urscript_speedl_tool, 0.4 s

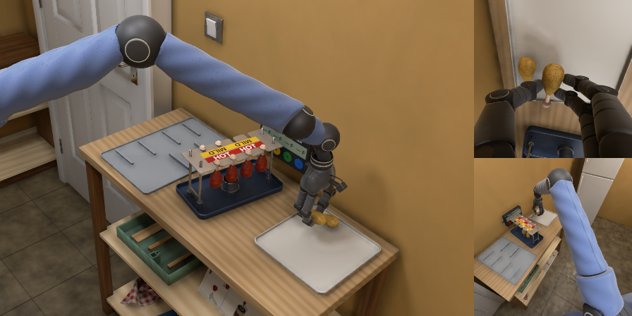R 285 1034 1203, 4 100 3, -74 4 -67, 25, tips 0 -28 176, 15 26 178, -15 13 178. Base. Camera 1103, 4 58 81, 100 -6 0

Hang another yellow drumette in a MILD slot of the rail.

speedl(in_tool([-0.089, -0.033, -0.161, 0.41, 0.23, 0.83]), a=5)
rq_move(238)
set_thumb([0.000, 0.006, -0.001])
set_index([0.000, -0.003, -0.002])
set_middle([0.000, -0.003, -0.001])
set_base([0.000, 0.000, 0.000])
